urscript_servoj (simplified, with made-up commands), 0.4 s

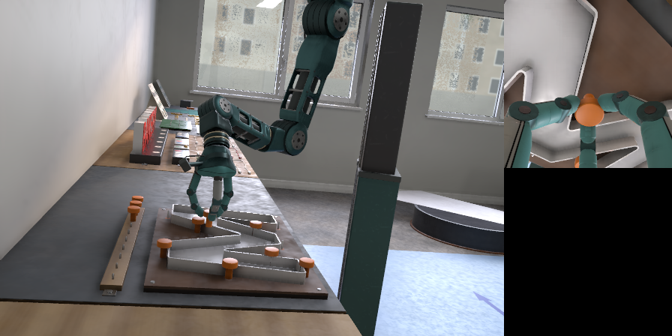R joints -52 10 101 35 -91 122, 268 341 95, 1 0 -100, 45 -89 0, 24, tips 0 -19 151, 19 11 152, -18 10 152. Torso joints 808. Base. Camera -10 1415 422, 17 -97 -19, -98 -19 11
servoj([-0.9072, 0.1811, 1.7646, 0.6139, -1.5937, 2.1313])
rq_move(214)
set_thumb([0.000, -0.019, 0.151])
set_index([0.019, 0.011, 0.152])
set_middle([-0.018, 0.010, 0.152])
set_torso([0.808])
set_base([0.000, 0.000, 0.0000])

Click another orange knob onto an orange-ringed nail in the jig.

servoj([-1.1197, -0.0026, 1.9907, 0.6855, -1.7653, 2.0000])
rq_move(196)
set_thumb([0.000, 0.018, 0.125])
set_index([-0.024, -0.014, 0.111])
set_middle([0.026, -0.015, 0.110])
set_base([0.000, 0.000, 0.0001])
